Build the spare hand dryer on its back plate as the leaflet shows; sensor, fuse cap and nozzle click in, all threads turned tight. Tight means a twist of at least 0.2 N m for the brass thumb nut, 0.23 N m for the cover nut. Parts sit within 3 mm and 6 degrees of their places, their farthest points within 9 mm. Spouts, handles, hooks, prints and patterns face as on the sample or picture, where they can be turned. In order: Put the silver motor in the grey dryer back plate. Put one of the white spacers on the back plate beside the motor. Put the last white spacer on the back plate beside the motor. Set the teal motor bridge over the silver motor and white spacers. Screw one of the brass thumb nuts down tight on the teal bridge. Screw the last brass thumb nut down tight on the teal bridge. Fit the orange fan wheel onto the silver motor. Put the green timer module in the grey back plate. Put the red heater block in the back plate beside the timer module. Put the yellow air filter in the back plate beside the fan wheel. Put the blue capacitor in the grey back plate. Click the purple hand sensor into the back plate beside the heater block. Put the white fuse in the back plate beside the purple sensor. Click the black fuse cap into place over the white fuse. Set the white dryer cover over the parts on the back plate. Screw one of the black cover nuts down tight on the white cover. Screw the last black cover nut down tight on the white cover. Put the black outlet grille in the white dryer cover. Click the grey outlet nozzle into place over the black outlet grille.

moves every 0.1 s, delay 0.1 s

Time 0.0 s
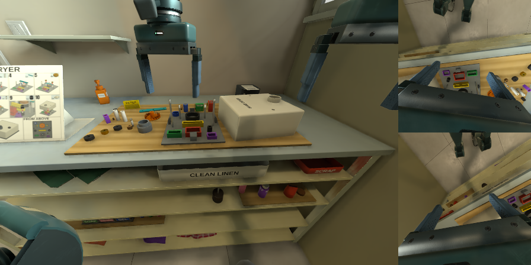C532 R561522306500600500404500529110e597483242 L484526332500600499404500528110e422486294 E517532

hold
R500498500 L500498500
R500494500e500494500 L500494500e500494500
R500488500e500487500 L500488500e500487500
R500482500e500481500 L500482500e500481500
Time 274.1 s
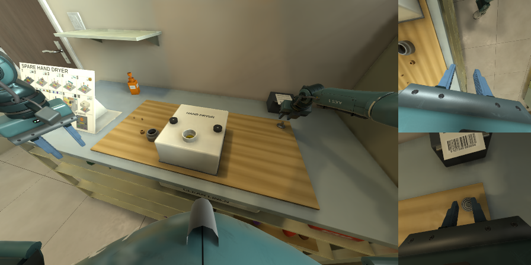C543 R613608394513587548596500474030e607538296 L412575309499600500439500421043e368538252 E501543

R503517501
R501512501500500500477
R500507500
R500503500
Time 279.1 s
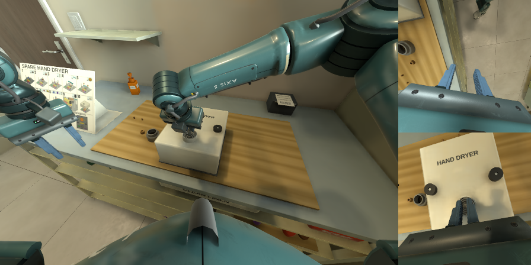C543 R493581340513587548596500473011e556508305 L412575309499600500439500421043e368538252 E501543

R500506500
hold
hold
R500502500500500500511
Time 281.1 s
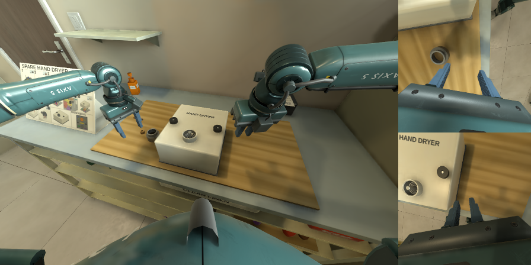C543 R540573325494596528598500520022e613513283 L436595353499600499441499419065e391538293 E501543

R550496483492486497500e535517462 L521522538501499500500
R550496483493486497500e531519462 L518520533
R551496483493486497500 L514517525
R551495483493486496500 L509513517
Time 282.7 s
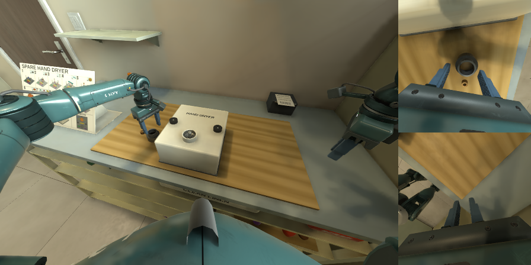C543 R592575307500600500575500567022e635535248 L444607369499600500442500419065e407544305 E501543

L494516497
L495519497
L498514499500500500473
L499509500
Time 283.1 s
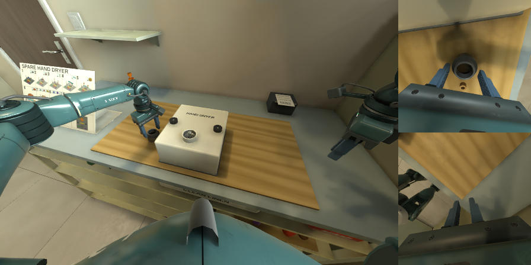C543 R592575307500600500575500567022e635535248 L443613368499600500442500419065e406546304 E501543

L500504501
hold
hold
hold
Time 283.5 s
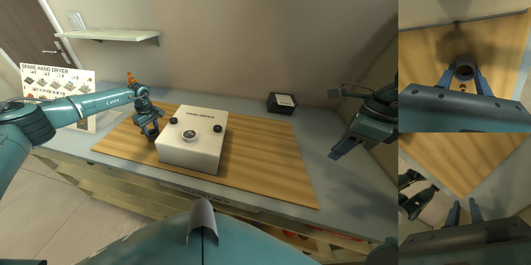C543 R592575307500600500575500567022e635535248 L443614368499600500441500419045e406548304 E501543

hold
L500500500500500500490
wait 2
L500488500
L500474500
L500459500
L501451499
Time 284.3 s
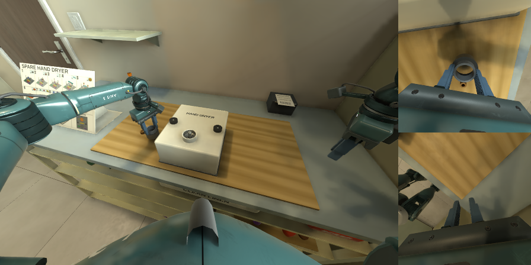C543 R592575307500600500575500567022e635535248 L443607368499600500442500419045e406545304 E501543

L503447498
L507449495
L517454489
L528460483
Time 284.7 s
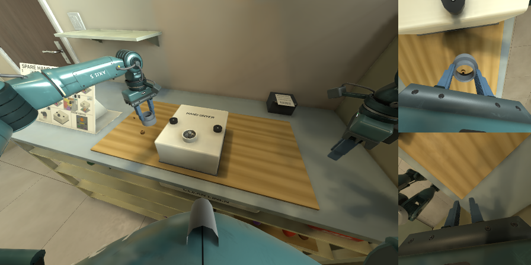C543 R592575307500600500575500567022e635535248 L446583366499600500442500419045e406534303 E501543

L536471477
L541479474e509486502
L543487472
R500500500 L544491471
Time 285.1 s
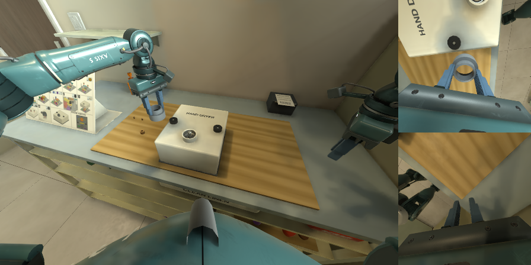C543 R592574307500600500575500567022e635535248 L463573356499600500442500419045e409528305 E501543

L545494470500499499500
L545495471
L542496473
L537497476
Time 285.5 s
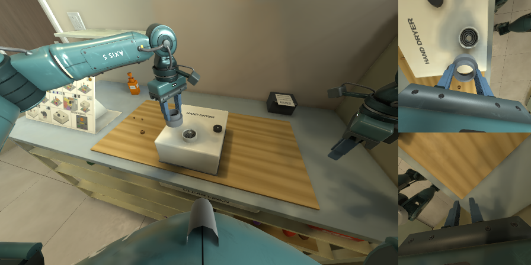C543 R592575307500600500575500567022e635535248 L481571344499600501442500418045e417526307 E501543

L528500481
L519502487
L511504494
L505506498
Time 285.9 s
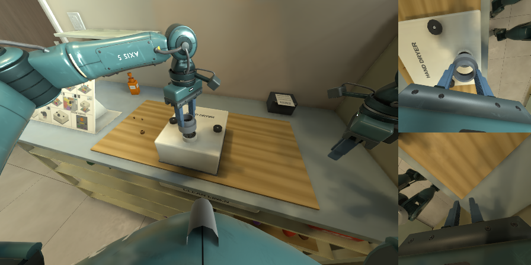C543 R592575307500600500575500567022e635535248 L490571338499600501442500418045e422525309 E501543

L501505499
hold
hold
hold
hold
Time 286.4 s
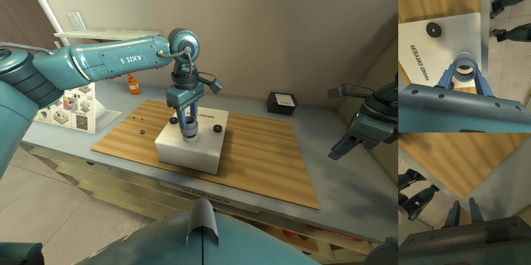C543 R592575307500600500575500567022e635535248 L491572338499600501442500418045e422526309 E501543

L498506502498500497500
L496512504496500495500
L496513504495500494500
L499510502497500495500
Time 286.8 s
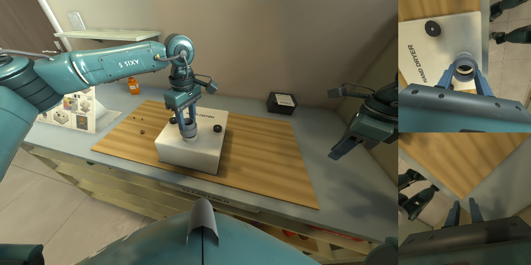C543 R592575307500600500575500567022e635535248 L490576339504600497442500418045e420528309 E501543

L500506500
L501503499
L502502499
L503501498500500501500
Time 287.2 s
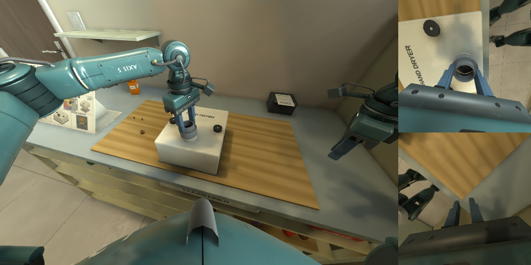C543 R592575307500600500575500567022e635535248 L490578339507600495442500418045e418531309 E501543

L503500498502500504500
L502500498504500506500
L501501499504500505500
L500502500503500503500
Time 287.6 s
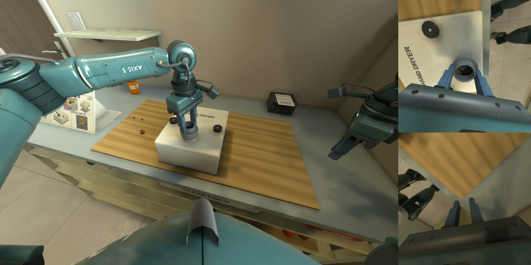C543 R592575307500600500575500567022e635535248 L491578338502600499442500418045e421530310 E501543

L499503500
L500503500
L500502500
L500501500
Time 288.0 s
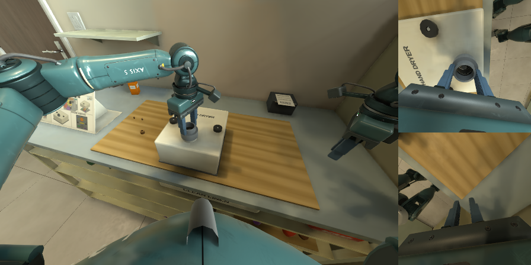C543 R592575307500600500575500567022e635535248 L491579338500600500442500418045e421530310 E501543

hold
hold
L500504500
L500507500e500500500
L500509500
